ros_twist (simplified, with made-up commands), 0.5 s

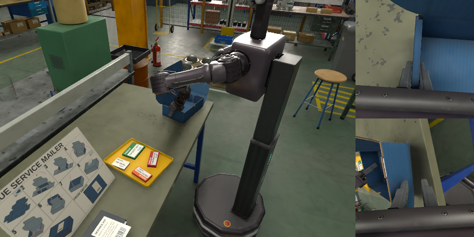R 460 -223 946, 9 71 -70, 4 -70 -71, 24. L 456 128 893, 43 4 -90, 3 -100 -3, 10. Base. Camera -308 1118 1742, 48 -66 -58, -80 -60 3

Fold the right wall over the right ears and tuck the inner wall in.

right_twist: {linear: {x: -0.003, y: 0.073, z: -0.029}, angular: {x: 0.15, y: -0.28, z: -0.34}}
right_gripper: {position: 0.072}
left_twist: {linear: {x: 0.000, y: 0.000, z: 0.000}, angular: {x: 0.00, y: 0.00, z: 0.00}}
left_gripper: {position: 0.008}
cmd_vel: {linear: {x: 0.000, y: 0.000}, angular: {z: 0.000}}
